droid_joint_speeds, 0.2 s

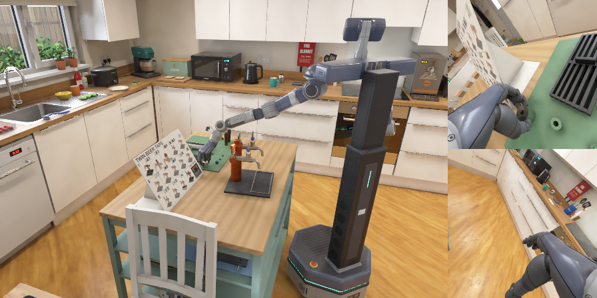R joints 95 24 -43 122 46 -105 -24, 330 -404 256, 0 0 -100, 100 0 0, 96, tips 15 -12 123, 21 106 124, 4 106 125, -13 107 122, -28 104 102. L joints 34 58 77 31 -96 -45 61, 374 718 40, 0 0 -100, 32 -95 0, 26, tips 15 -26 124, 25 -66 125, 5 -68 125, -10 -40 61, -21 -40 55. Torso joints 688. Base. Camera -1194 1183 877, 85 -32 -42, -35 -94 0

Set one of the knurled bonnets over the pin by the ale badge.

[0.00, 0.00, 0.00, 0.00, 0.00, 0.00, 0.00, 0.00, 0.000, 0.000, 0.000, 0.000, 0.000, 0.000, 0.000, 0.000, 0.000, 0.000, 0.000, 0.000, 0.000, 0.000, 0.000, -0.30, 0.19, 0.27, 0.57, 0.10, -0.13, -0.44, 0.89, 0.000, 0.000, 0.000, 0.000, 0.000, 0.000, 0.000, 0.000, 0.000, 0.000, -0.002, -0.006, -0.002, -0.001, -0.006, 0.000, 0.000, 0.000, 0.00]
